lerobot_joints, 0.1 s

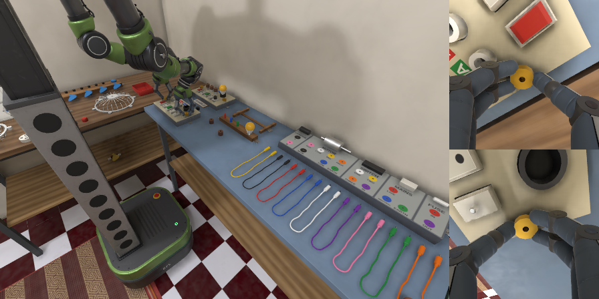R joints -33 17 56 26 -99 45, 417 42 852, 3 -2 -100, 97 -24 4, 14, tips 0 -16 145, 12 14 145, -12 15 145. L joints 2 1 76 -26 -104 -45, 416 279 852, 2 -3 -100, -74 67 -4, 14, tips 0 16 145, 12 -15 145, -12 -16 145. Torso joints 827. Base. Camera -31 -824 1413, 48 59 -65, 77 -64 0
{"right_j1.pos": -32.9, "right_j2.pos": 16.7, "right_j3.pos": 55.8, "right_j4.pos": 26.4, "right_j5.pos": -99.0, "right_j6.pos": 45.0, "right_grip.pos": 11, "right_thumb_x.pos": 0.0, "right_thumb_y.pos": -16.4, "right_thumb_z.pos": 144.9, "right_index_x.pos": 11.5, "right_index_y.pos": 14.0, "right_index_z.pos": 145.4, "right_middle_x.pos": -11.5, "right_middle_y.pos": 14.6, "right_middle_z.pos": 145.2, "left_j1.pos": 2.5, "left_j2.pos": 1.1, "left_j3.pos": 76.0, "left_j4.pos": -26.4, "left_j5.pos": -103.8, "left_j6.pos": -45.0, "left_grip.pos": 11, "left_thumb_x.pos": 0.0, "left_thumb_y.pos": 16.2, "left_thumb_z.pos": 145.2, "left_index_x.pos": 11.5, "left_index_y.pos": -14.9, "left_index_z.pos": 145.3, "left_middle_x.pos": -11.5, "left_middle_y.pos": -15.6, "left_middle_z.pos": 145.1, "t1.pos": 827.5, "forward.pos": 0.0, "left.pos": 0.0, "turn_left.pos": 0.0}

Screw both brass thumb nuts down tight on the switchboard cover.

{"right_j1.pos": -30.3, "right_j2.pos": 9.6, "right_j3.pos": 65.2, "right_j4.pos": 38.5, "right_j5.pos": -81.7, "right_j6.pos": 74.4, "right_grip.pos": 0, "right_thumb_x.pos": 0.0, "right_thumb_y.pos": 2.2, "right_thumb_z.pos": 137.0, "right_index_x.pos": 11.5, "right_index_y.pos": -2.4, "right_index_z.pos": 138.2, "right_middle_x.pos": -11.5, "right_middle_y.pos": -1.0, "right_middle_z.pos": 138.7, "left_j1.pos": -0.9, "left_j2.pos": -4.8, "left_j3.pos": 82.0, "left_j4.pos": -38.0, "left_j5.pos": -85.1, "left_j6.pos": -74.2, "left_grip.pos": 0, "left_thumb_x.pos": 0.0, "left_thumb_y.pos": -1.9, "left_thumb_z.pos": 137.9, "left_index_x.pos": 11.5, "left_index_y.pos": -1.4, "left_index_z.pos": 140.1, "left_middle_x.pos": -11.5, "left_middle_y.pos": -0.4, "left_middle_z.pos": 139.2, "t1.pos": 827.2, "forward.pos": -0.1, "left.pos": -0.2, "turn_left.pos": 0.0}
